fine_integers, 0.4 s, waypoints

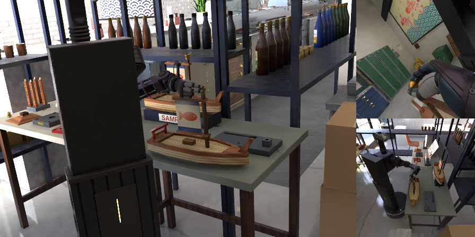R 29 -416 297, -64 -74 -19, -76 64 7, 15, tips 12 25 104, 20 51 104, 5 54 105, -8 36 47, -18 35 43. Base. Camera -1219 198 629, 88 -36 -30, -40 -91 -8
2899,-41555,29722,8005,-16056,5697,1511,1227,2487,10397,2028,5123,10444,521,5395,10485,-832,3621,4729,-1820,3483,4300,0,0,0

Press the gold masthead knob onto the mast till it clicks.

2855,-41554,29165,8013,-16064,5689,25,1465,4742,9569,1791,4008,10036,496,4298,10079,-839,3623,4726,-1790,3482,4300,-10,-5,0
